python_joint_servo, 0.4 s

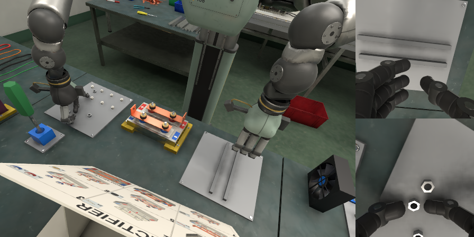R joints 97 30 -125 71 -61 16 -79, 626 -284 6, -1 0 -100, -85 -53 0, 21, tips 0 -20 129, 23 100 132, 0 18 131, -23 103 129. L joints 111 47 -118 104 -74 11 148, 525 281 119, 0 -1 -100, -100 -5 0, 13, tips 0 16 145, 23 -15 146, 0 -15 147, -23 -15 147. Torso joints 726. Base. Camera 903 200 517, -66 -23 -72, -44 89 12
right.servo_j([1.687, 0.523, -2.189, 1.234, -1.066, 0.275, -1.380])
right.gripper.move(0.021)
right.move_thumb(0.000, -0.020, 0.129)
right.move_index(0.023, 0.100, 0.132)
right.move_middle(0.000, 0.018, 0.131)
right.move_ring(-0.023, 0.103, 0.129)
left.servo_j([1.933, 0.818, -2.058, 1.810, -1.295, 0.189, 2.575])
left.gripper.move(0.013)
left.move_thumb(0.000, 0.016, 0.145)
left.move_index(0.023, -0.015, 0.146)
left.move_middle(0.000, -0.015, 0.147)
left.move_ring(-0.023, -0.015, 0.147)
torso.move(0.726)
base.move(0.000, 0.000, 0.000)

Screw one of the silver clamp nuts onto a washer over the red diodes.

right.servo_j([1.686, 0.524, -2.189, 1.235, -1.065, 0.274, -1.380])
right.gripper.move(0.010)
right.move_thumb(0.000, -0.015, 0.129)
right.move_index(0.023, 0.103, 0.129)
right.move_middle(0.000, 0.013, 0.131)
right.move_ring(-0.023, 0.102, 0.129)
left.gripper.move(0.014)
left.move_thumb(0.000, 0.017, 0.145)
left.move_index(0.023, -0.015, 0.147)
